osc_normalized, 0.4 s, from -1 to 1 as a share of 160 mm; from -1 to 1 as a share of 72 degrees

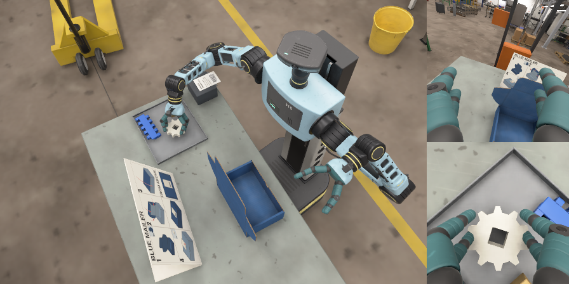R 469 -317 53, 41 34 -85, 64 -77 0, 61, tips 19 -39 131, 19 38 131, -19 43 131, -19 -43 131. L 347 367 433, 97 -5 -26, 1 -97 26, 112, tips 19 66 131, 19 -66 131, -19 -66 131, -19 66 131. Base. Camera 785 572 1530, -24 -43 -87, -80 60 -7

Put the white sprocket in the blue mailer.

[-0.015, 0.246, 0.116, 0.005, -0.004, 0.180, -0.10, 0.000, 0.000, 0.000, 0.000, 0.000, 0.000, 0.000, -0.020, -0.006, 0.000, 0.013, -0.006, 0.000, 0.000, 0.000, 0.000, 0.000, 0.000, -1.00, 0.000, 0.000, 0.000, 0.000, 0.000, 0.000, 0.000, 0.000, 0.000, 0.000, 0.000, 0.000, 0.000, 0.000, 0.000]
